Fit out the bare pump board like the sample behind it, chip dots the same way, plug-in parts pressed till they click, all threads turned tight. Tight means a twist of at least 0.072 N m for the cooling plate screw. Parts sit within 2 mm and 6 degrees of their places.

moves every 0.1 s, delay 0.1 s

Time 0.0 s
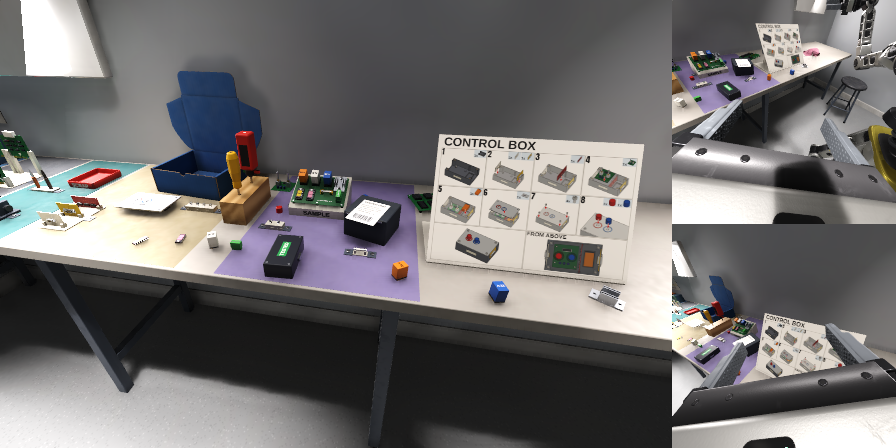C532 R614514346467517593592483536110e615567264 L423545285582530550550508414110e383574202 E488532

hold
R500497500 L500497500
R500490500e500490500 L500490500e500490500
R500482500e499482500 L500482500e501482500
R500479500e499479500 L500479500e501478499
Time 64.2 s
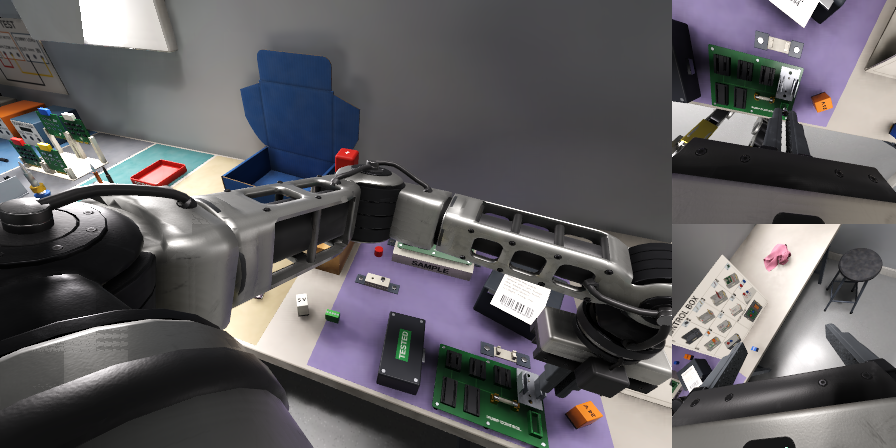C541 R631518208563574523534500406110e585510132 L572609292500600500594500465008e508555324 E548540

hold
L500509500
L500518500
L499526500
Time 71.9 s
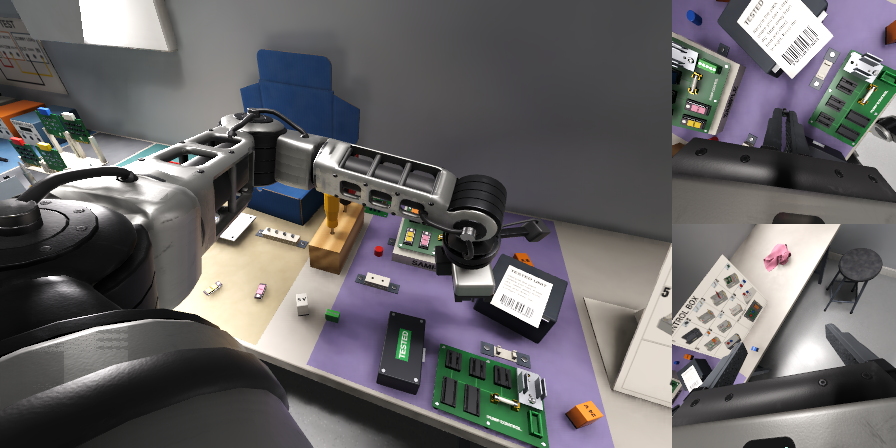C541 R631517208563574523534500406110e585510132 L555605327526595517475524406008e474545342 E548540

L518500482506537508500
L518500482505537508500
L518501482504537509500
L518500483503537510500
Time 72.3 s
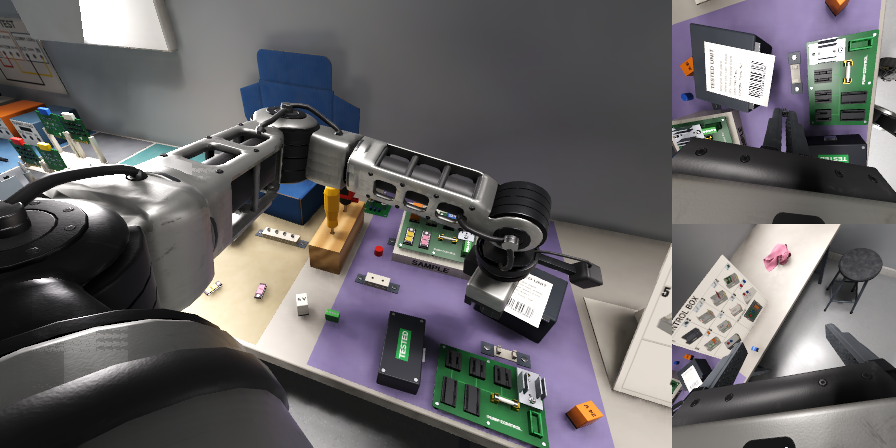C541 R631517208563574523534500406110e585510132 L563605319522597511426524437008e485543340 E548540

L517500482502538511500
L517500482501538511500
L517500482500538510500
L516500482499538510500
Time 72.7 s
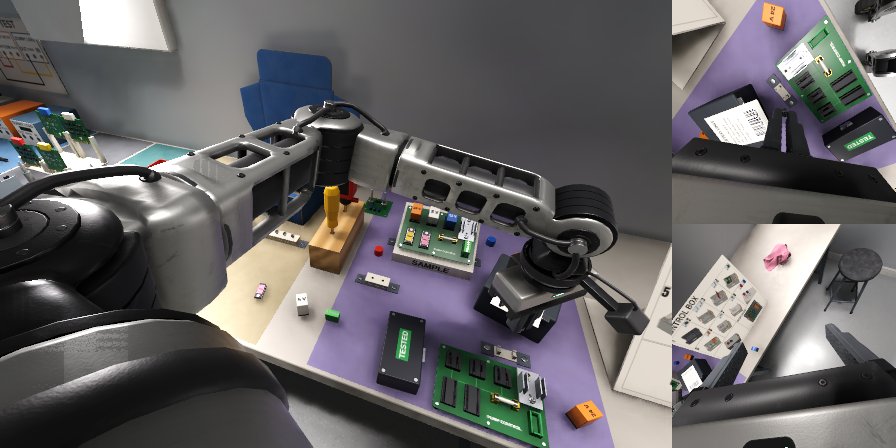C541 R631517208563574523534500406110e585510132 L572605310508600503400508494008e499541334 E548540

L515501484499536509500
L513502487499529506500
L510504490499522503500
L505508495500512501500
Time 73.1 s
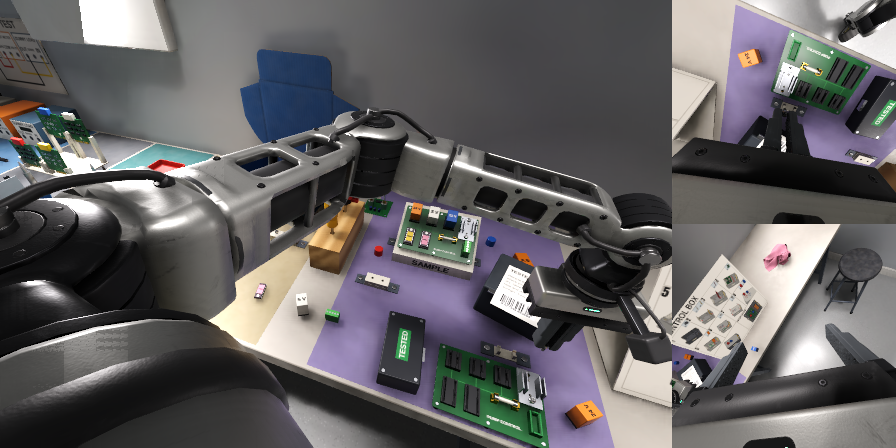C541 R631517208563574523534500406110e585510132 L577605305500600500405500531008e509541328 E548540

L502511499500504500500
L500507500500501500500
L500502500
hold
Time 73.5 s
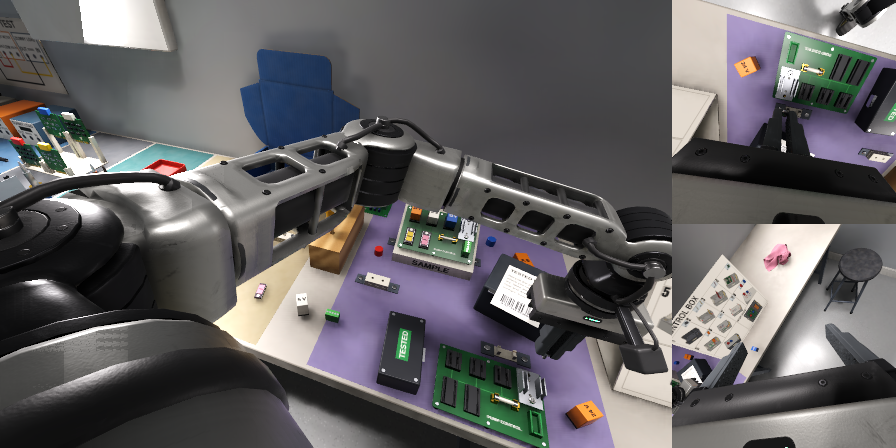C541 R631517208563574523534500406110e585510132 L577608305500600500406500535008e509542327 E548540

hold
L500509500
L500518500
L500526500
L500528500
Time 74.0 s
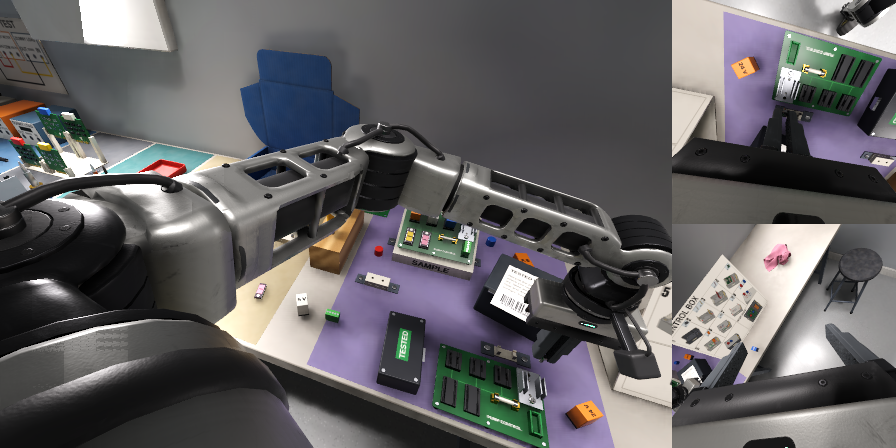C541 R631517208563574523534500406110e585510132 L577613305500600500406500535008e510546326 E548540

L500523500
L500515499
L500510500
L500508500
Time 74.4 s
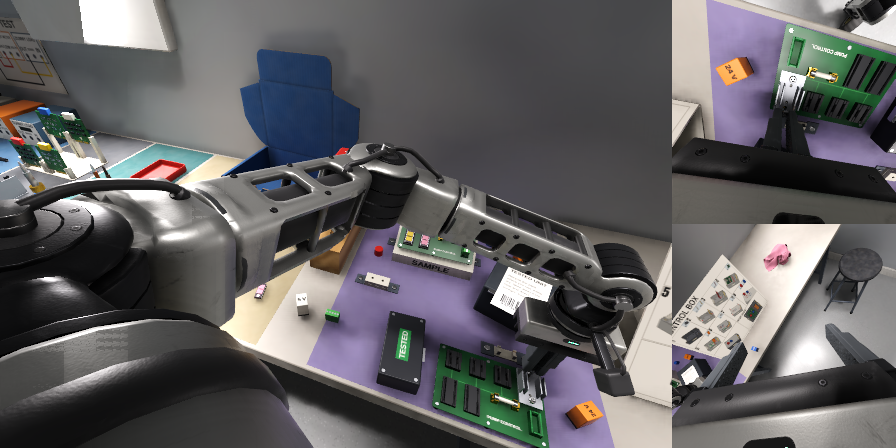C541 R631517208563574523534500406110e585510132 L577623305500600500406500535008e510550324 E548540

L500505500
hold
hold
hold
L500499500500500500510
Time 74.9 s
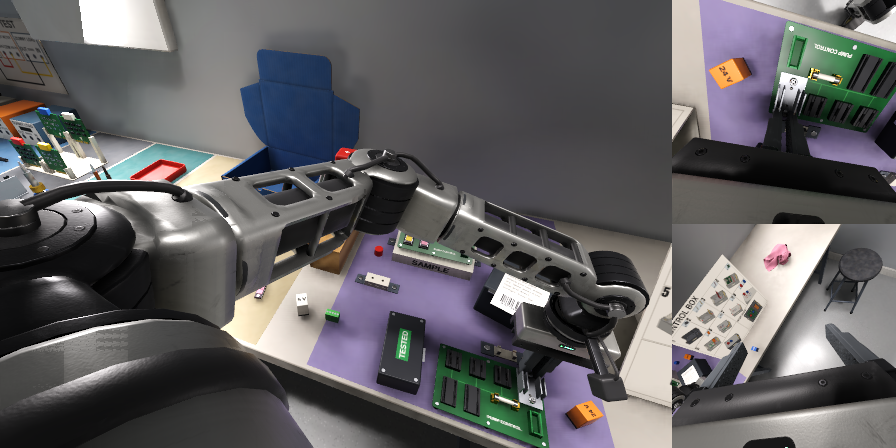C541 R631517208563574523534500406110e585510132 L577624305500600500406500535008e510550324 E548540

hold
hold
hold
L500497500
L500491500
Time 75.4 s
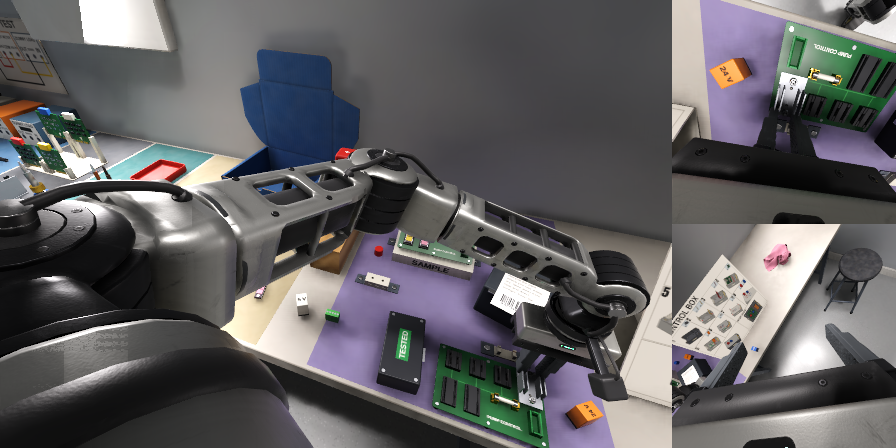C541 R631517208563574523534500406110e585510132 L577624305500600500406500535018e510550324 E548540

L500479501
L499465502500499500500
L495456508501493499500
L488452516501483497500
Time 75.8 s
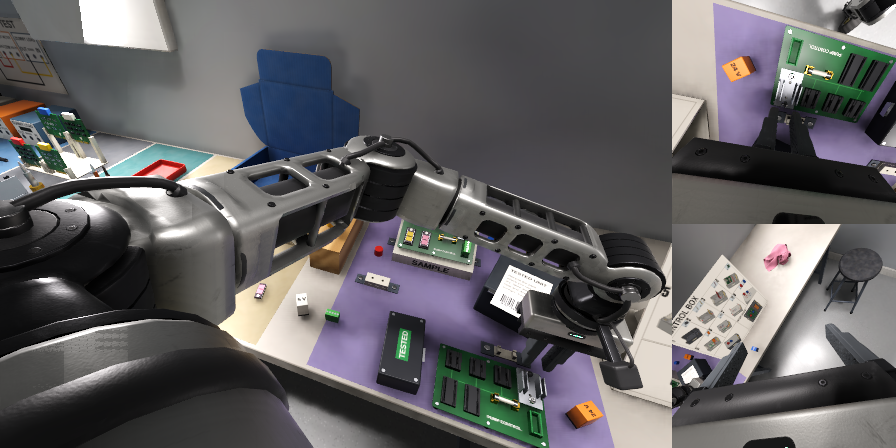C541 R631517208563574523534500406110e585510132 L576610306501600501405501531018e508543328 E548540

L480452527501474494500
L475451535502467491500
L473451539502463489500
L472451539502462488500
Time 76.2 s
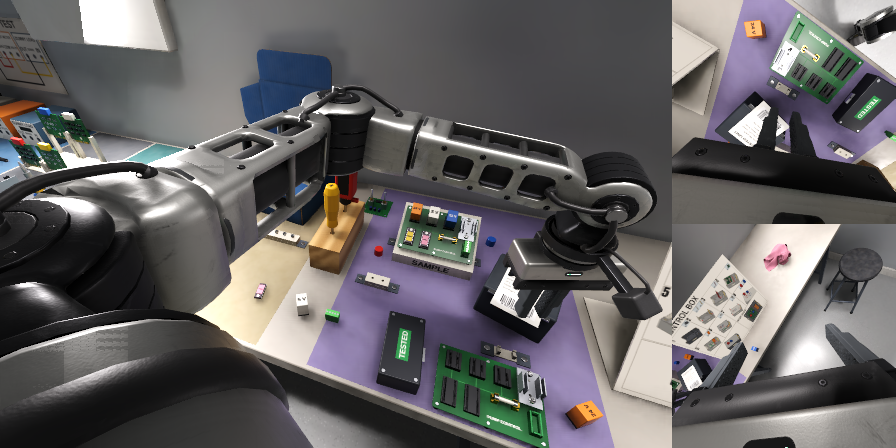C541 R631517208563574523534500406110e585510132 L568591318510599505401511492018e491533339 E548540

L471453540501462488500
L471456541500462489500
L471466541499462490540e461486505
L470481540499462491540
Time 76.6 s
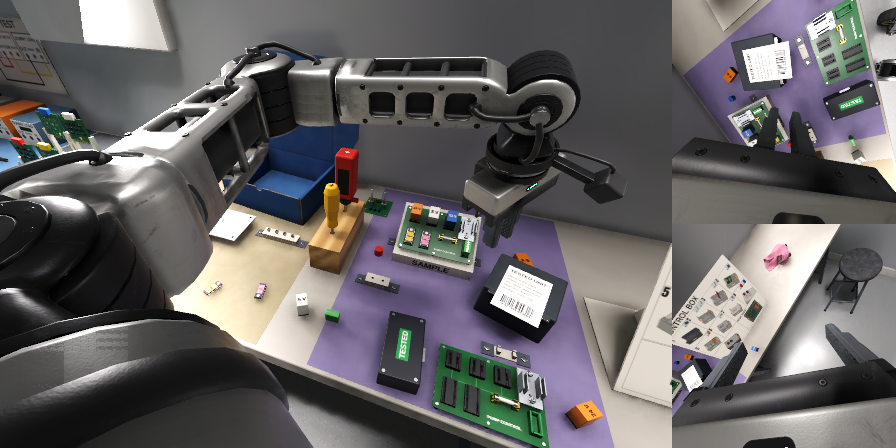C541 R631517208563574523534500406110e585510132 L553570338523596517429528435029e471526343 E548540

L470493540497462492533
L469498540496463493500
L468500539495463494500
L468501538493463495500
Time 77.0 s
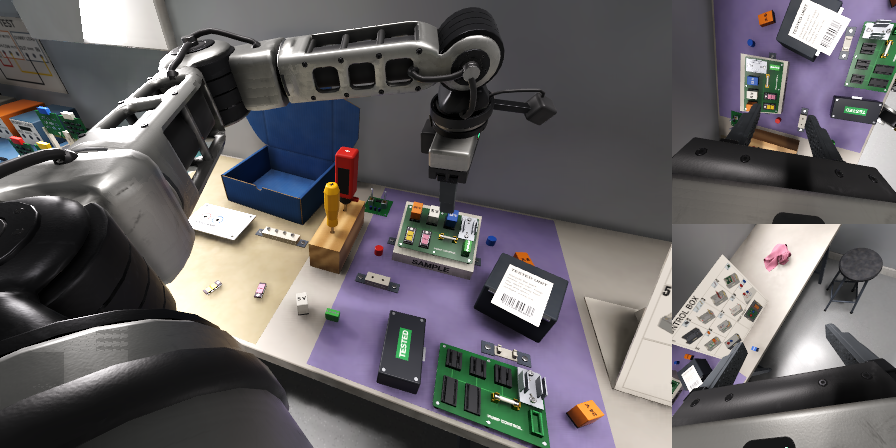C541 R631517208563574523534500406110e585509132 L540567355522594525479529407062e457527343 E548540

L468501538492463496500
L468501538491463498500
L468501537490463499500
L468501536488462500500e495498499
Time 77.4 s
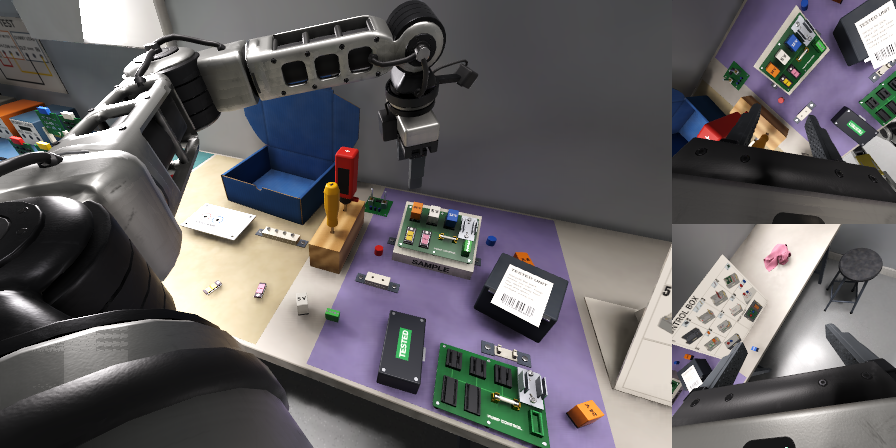C541 R631517208563574523534500406110e585509132 L525568371512597521534515407062e450528342 E548540

L467500537488462501500e501494500
L468500536488462502500
L469500534489464502500
L472500531490466502500
